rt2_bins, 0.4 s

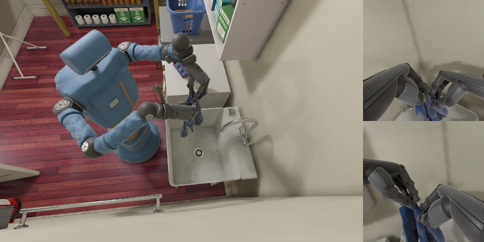R 633 38 1365, 10 79 -61, 99 0 17, 1, tips 16 33 124, 24 51 125, 6 51 125, -13 48 121. L 630 56 1409, 16 -41 -90, -98 0 -18, 0, tips 16 -34 124, 24 -49 124, 6 -52 126, -13 -48 121. Camera 758 -329 2001, -19 39 -90, 87 49 3

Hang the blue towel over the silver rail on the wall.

0 128 128 128 128 128 128 255 128 128 128 128 128 128 128 128 128 128 128 128 129 128 128 128 128 127 255 128 128 128 128 128 128 128 128 128 128 128 128
